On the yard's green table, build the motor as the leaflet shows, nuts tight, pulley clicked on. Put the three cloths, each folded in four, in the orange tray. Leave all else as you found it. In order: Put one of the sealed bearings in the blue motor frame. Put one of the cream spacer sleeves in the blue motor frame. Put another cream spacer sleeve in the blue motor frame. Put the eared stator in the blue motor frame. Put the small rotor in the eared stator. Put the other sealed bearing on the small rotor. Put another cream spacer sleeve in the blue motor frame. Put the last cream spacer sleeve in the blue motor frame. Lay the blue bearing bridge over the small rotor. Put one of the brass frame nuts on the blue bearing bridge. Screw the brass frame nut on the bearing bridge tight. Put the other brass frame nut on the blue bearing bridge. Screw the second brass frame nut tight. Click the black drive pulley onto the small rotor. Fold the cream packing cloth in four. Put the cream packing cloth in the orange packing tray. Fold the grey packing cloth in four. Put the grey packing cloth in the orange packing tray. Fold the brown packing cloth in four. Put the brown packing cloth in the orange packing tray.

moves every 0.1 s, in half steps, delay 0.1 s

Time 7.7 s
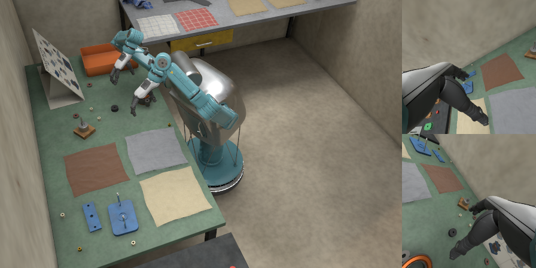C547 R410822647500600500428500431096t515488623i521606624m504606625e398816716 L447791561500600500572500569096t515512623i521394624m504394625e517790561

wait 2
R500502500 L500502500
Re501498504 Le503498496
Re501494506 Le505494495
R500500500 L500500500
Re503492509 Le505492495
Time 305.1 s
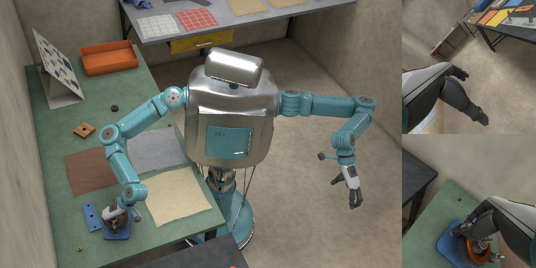C547 R423855452500600500401500488002t516534624i516558626m506544563e418801522 L645807462500600500456500590096t515512623i521394624m504394625e676771544

hold
hold
R500500500
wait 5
Rt501507498i501493498
Rt500501500i500499500
Rt500499500i500501500
Rt500499500i500501500
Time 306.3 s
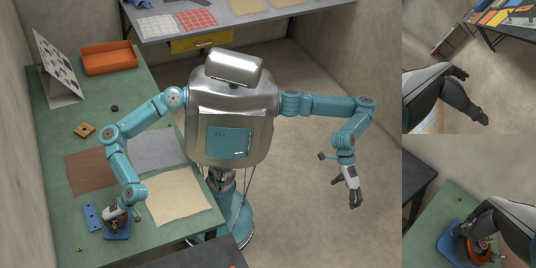C547 R423855452500600500401500488005t516532625i516560626m506544563e418801522 L645807462500600500456500590096t515512623i521394624m504394625e676771544

Rt500498500i500502500
Rt500498500i500502500
Rt500492499i499509499m500499503
Rt500491499i499511499m500499507
Rt500493500m500500505
Ri500504500m500500503
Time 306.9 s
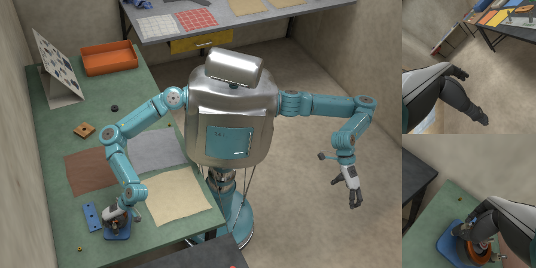C547 R423855452500600500401500488014t515526624i515567625m506543566e418801522 L645807462500600500456500590096t515512623i521394624m504394625e676771544

Rm500500505
Rm500500506
hold
hold
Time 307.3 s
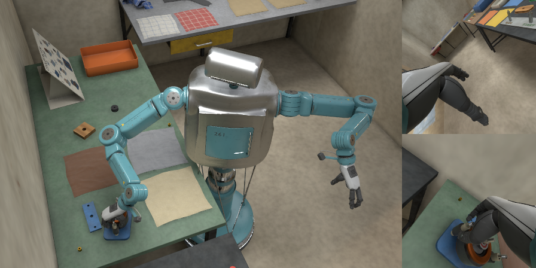C547 R423855452500600500401500488020t515522625i515572625m506543572e418801522 L645807462500600500456500590096t515512623i521394624m504394625e676771544

R500498500
R500496500
R500488500
R500476500
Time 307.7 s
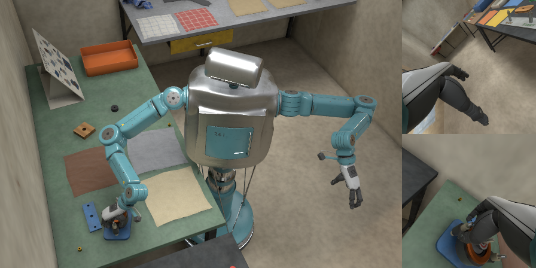C547 R423854452500600500401500488020t515522625i515572625m506543574e418801522 L645807462500600500456500590096t515512623i521394624m504394625e676771544

R500466500
R500460500
R500456500
R500456500
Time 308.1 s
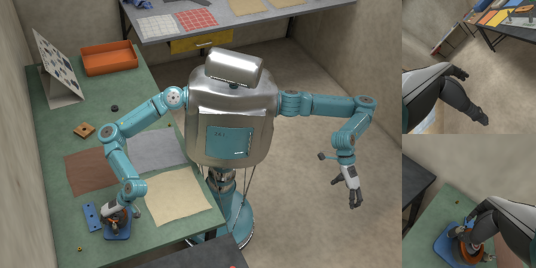C547 R423846452500600500401499488020t515522625i515572625m506543574e417798521 L645807462500600500456500590096t515512623i521394624m504394625e676771544

R500466500
R500482500
hold
hold
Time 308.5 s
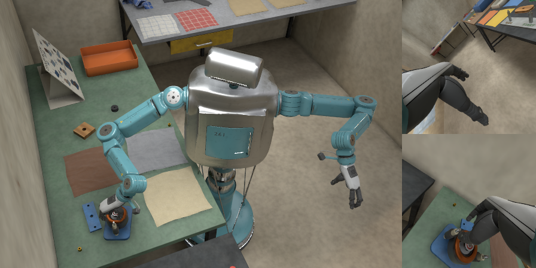C547 R423841452500600500401500488020t515522625i515572625m506543574e417797521 L645807462500600500456500590096t515512623i521394624m504394625e676771544

R493498503500498500500t500498500i500502500
R487494508500496500500t500492500i500508500
R480490513500494500500t500487500i500513500
R475488516500492498500t500483500i500516500
R468484521500490498500t500486500i500513500
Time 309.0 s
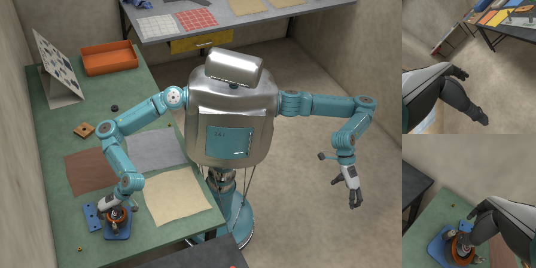C547 R420840453499600500401499485030t515516625i515579625m506543574e415795524 L645807462500600500456500590096t515512623i521394624m504394625e676771544

R459484526500488500500i500508500
R450488535500486500500
R445492540500484500500
R445496542500482500500
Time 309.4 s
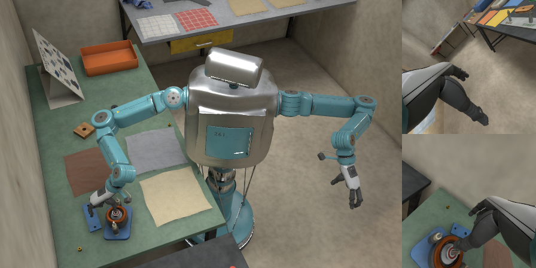C547 R410837460500600500403500475051t515502625i515592626m506543574e408785537 L645807462500600500456500590096t515512623i521394624m504394625e676771544

R445502542500482500500
R451504541500484500500
R456504536500488500500
R463504529500490500500
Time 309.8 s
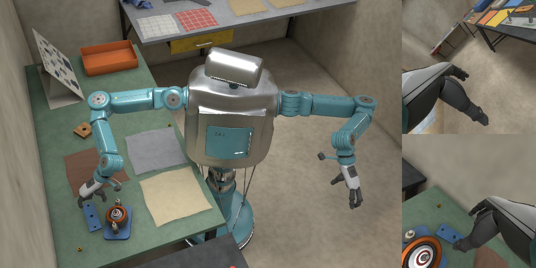C547 R400837468500600500407500465051t515502625i515592626m506543574e405775547 L645807462500600500456500590096t515512623i521394624m504394625e676771544

R470504524500492500500
R479504519500494500500
R484502512500496500500
R491502507
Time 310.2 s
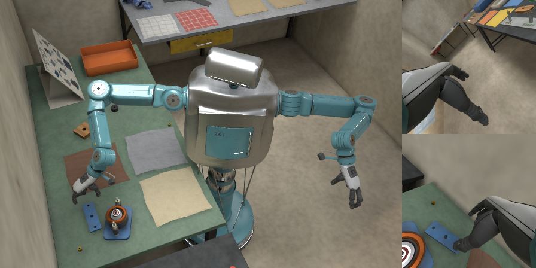C547 R393838473500600500409500458051t515502625i515592626m506543574e405766553 L645807462500600500456500590096t515512623i521394624m504394625e676771544

hold
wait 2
Rt500499500i500501500m500500501
Rt500496500i501505500m499501511
Rt500492500i503509500m498513534
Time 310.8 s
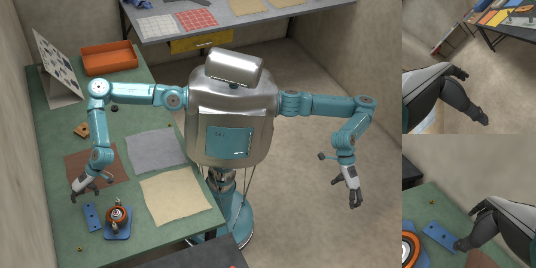C547 R393838474500600500409500458051t515501625i515592626m506543574e405766553 L645807462500600500456500590096t515512623i521394624m504394625e676771544

Rt500489499i505511499m498544547
Rt500490498i505508498m499558537
Rm500549516
hold
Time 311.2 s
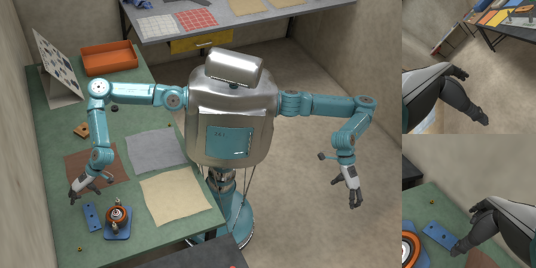C547 R393838474500600500409500458087t515490624i520604625m504580623e405766553 L645807462500600500456500590096t515512623i521394624m504394625e676771544

Rm500510500
hold
hold
hold
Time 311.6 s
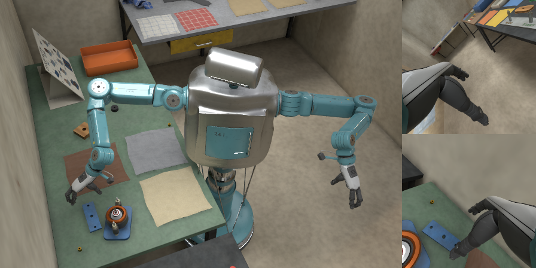C547 R393838474500600500409500458096t515487623i521601626m504607626e405766553 L645807462500600500456500590096t515512623i521394624m504394625e676771544

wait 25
R500508500t500510502i500498500m500494500
R500520500500498498500t500516502i500492500m500489500
R502534500t500516501i500492499m500489499
R502544500500500500500m500489500
R500556500t500503500m500495500
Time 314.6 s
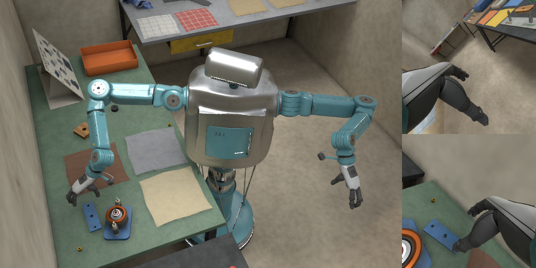C547 R393843474501600500410501457076t515503625i521592626m504596625e405768552 L645807462500600500456500590096t515512623i521394624m504394625e676771544

R500564498t500501500i500496500m500495500
R500568498t500503500i500498501m499500500
R502568500t500507500i500495501m500499500
R502560500t500499500i500499500
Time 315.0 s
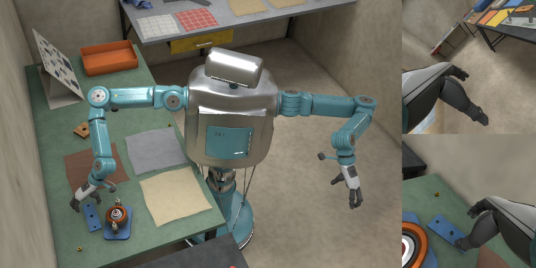C547 R393855474500600500409501458070t515505625i521590625m504591625e405774549 L645807462500600500456500590096t515512623i521394624m504394625e676771544

R500548500t500503500i500496500m500497500
R500536500t500497500i500501500
R500526500t500498500i500501500
R500514500
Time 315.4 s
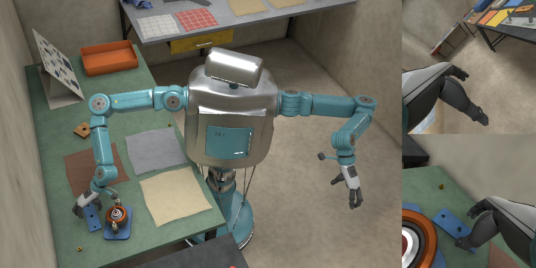C547 R393866474501600500409501457065t515508625i521587626m504589625e406781547 L645807462500600500456500590096t515512623i521394624m504394625e676771544

hold
hold
R502506500t500501500i500499500m500498500
R500512500i500499500m500499500
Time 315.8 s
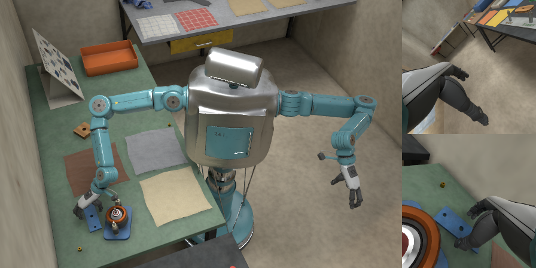C547 R393868474500600500409500457067t515506625i521588626m504588625e406781547 L645807462500600500456500590096t515512623i521394624m504394625e676771544

R500516500t501506500i500497500m500498500
R500518498t500499500i500501500m500499500
R500516498t500504500i500498500m500497500
R500514500t500498500i500500499m500499500
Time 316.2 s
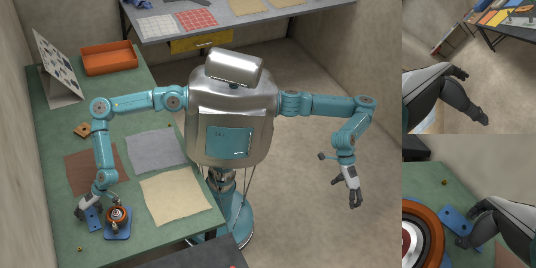C547 R393871473501600500410501457064t515508625i521587626m504587626e406784546 L645807462500600500456500590096t515512623i521394624m504394625e676771544

R500510500i500499500
R500506500m500501500
hold
R500502500
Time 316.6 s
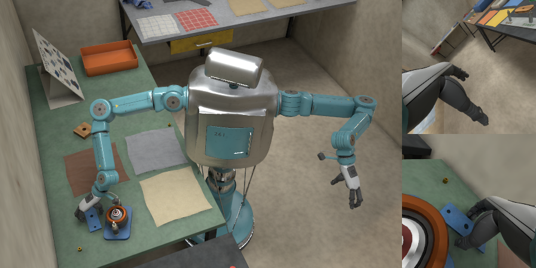C547 R393873473500600500409500457064t515507625i521586626m504586626e406785545 L645807462500600500456500590096t515512623i521394624m504394625e676771544

hold
R500500500
hold
R500500500
hold
R500502500
R500502500
R500504500
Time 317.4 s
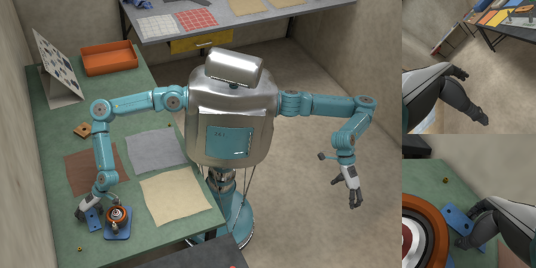C547 R393873473500600500409500457064t515507625i521586626m504586626e406785545 L645807462500600500456500590096t515512623i521394624m504394625e676771544

hold
hold
R500504500
hold
R500500500m500501500
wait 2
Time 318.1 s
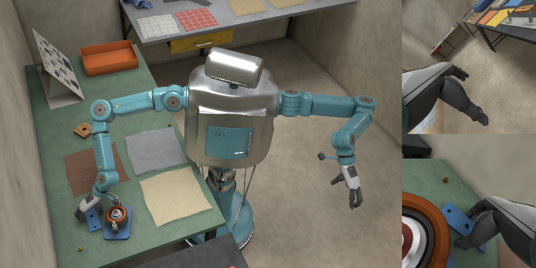C547 R393874473500600500409500457064t515507625i521586626m504586625e406786545 L645807462500600500456500590096t515512623i521394624m504394625e676771544

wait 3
Rm500499500
Rt500504500i500496500m500495500
hold
Rm500495500
Rt500504500i500496500m500495500
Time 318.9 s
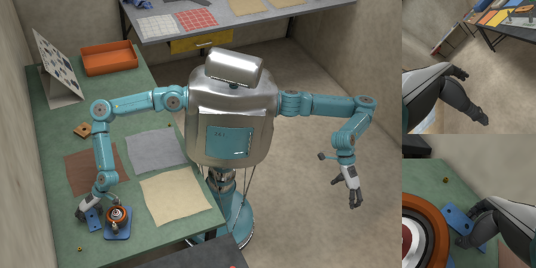C547 R393874473500600500409500457057t515510625i521583626m504582625e406786545 L645807462500600500456500590096t515512623i521394624m504394625e676771544

Ri500496500m500495500
Rt500504500i500496500m500495500
Rt500504500i500495500m500501500
Rt500504500i500495500m500501500
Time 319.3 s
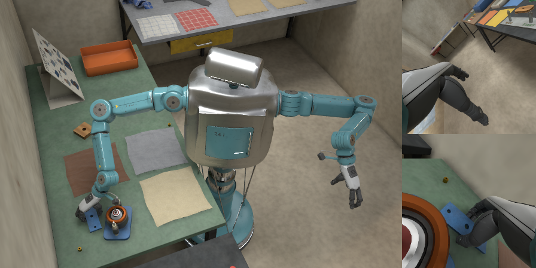C547 R393874473500600500409500457049t515514625i521579626m504578625e406786545 L645807462500600500456500590096t515512623i521394624m504394625e676771544

Rt500499500i500494500
Rt500504499i500496499m500498499
Rt501520496i500487497m500492498
Rt503534491i500479495m500488497
Rt503539488i499475493m500487497
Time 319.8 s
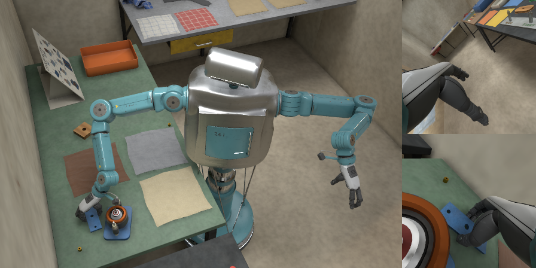C547 R393874473500600500409500457044t515517624i521576625m504576625e406786545 L645807462500600500456500590096t515512623i521394624m504394625e676771544

Rt504539488i499474493m500486497
hold
Rt504539487
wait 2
R500492500
R500484500
R500474500
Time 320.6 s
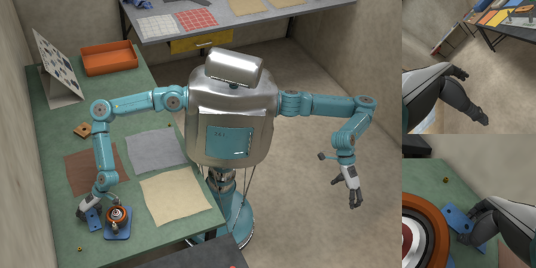C547 R393873474500600500410501457044t515517624i521576625m504576625e406785545 L645807462500600500456500590096t515512623i521394624m504394625e676771544

R500466500
R500456500
R500448500
R500440500
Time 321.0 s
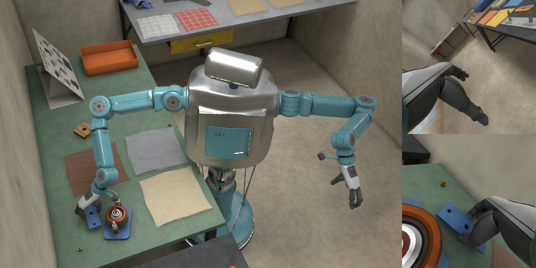C547 R393867474500600500409500458044t515517624i521576625m504576625e406781547 L645807462500600500456500590096t515512623i521394624m504394625e676771544

R500436500
R500434500
R500432500
R502432498500508500500
